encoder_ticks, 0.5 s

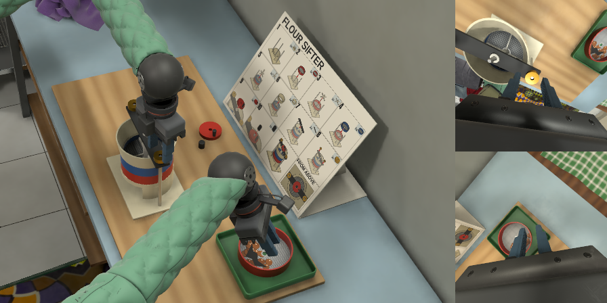R joints 104 24 -103 86 -105 75 76, 958 -34 158, 46 -9 -88, -19 -98 0, 20. L joints 105 45 -94 110 102 -92 -76, 721 164 207, 0 0 -100, 63 -78 0, 42. Torso joints 561. Base. Camera 779 -906 1369, 5 68 -73, 100 0 7
3226,2319,872,3024,852,2900,2915,20,3247,2560,973,3304,3206,998,1183,42,561,0,0,2048

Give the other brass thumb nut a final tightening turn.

3226,2319,872,3024,852,2899,2915,20,3298,2607,938,3329,3235,1001,1741,42,560,0,0,2048
